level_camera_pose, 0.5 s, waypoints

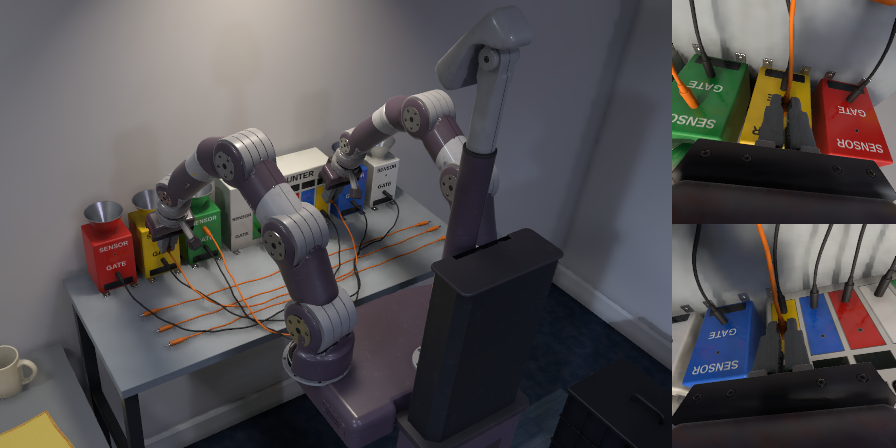R 53 996 1568, -23 91 34, -84 0 -55, 9. L -322 997 1319, -22 91 34, -84 1 -55, 9. Base. Camera 1907, 4 57 82, 100 -7 0
R513749642477591534416500445009 L419749580478591534416501445009 B500500500

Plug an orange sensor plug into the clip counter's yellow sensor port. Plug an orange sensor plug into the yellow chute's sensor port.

R512749644477591534416500445000 L418749582478591535416501445000
